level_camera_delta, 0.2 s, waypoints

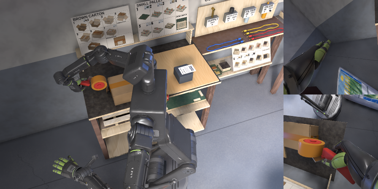R -468 1272 1172, 35 42 84, 13 86 -49, 8, tips 31 28 125, 20 59 125, 5 44 112, -11 29 88, -17 23 78. L -438 1279 538, -18 98 11, 83 21 -51, 29, tips 56 -104 74, 27 -143 97, 4 -153 102, -18 -145 97, -40 -124 85. Base. Camera 1481, -4 77 63, 100 6 0

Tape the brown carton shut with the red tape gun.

R501501501500500499492t484527492i500484494m500493495r499496491l505499495 L500500500500500500499t499500500i500501500m500500501r500500500 B500500500
